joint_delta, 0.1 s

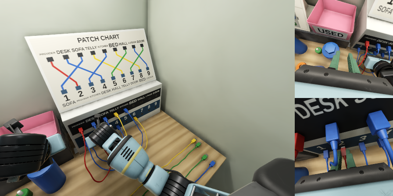R joints 52 -11 -33 75 -4 -72 21, 612 44 82, 64 18 -75, 27 -96 0, 15. L joints 134 32 -126 126 -123 74 -63, 491 181 226, 64 19 -75, 28 -96 -1, 25. Torso joints 482. Base. Head -22 34. Camera 140 -34 603, 77 -31 -56, -37 -93 0

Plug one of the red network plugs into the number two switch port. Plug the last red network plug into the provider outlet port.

R510496503477501516500485 L499501499497500498497500 B500500500
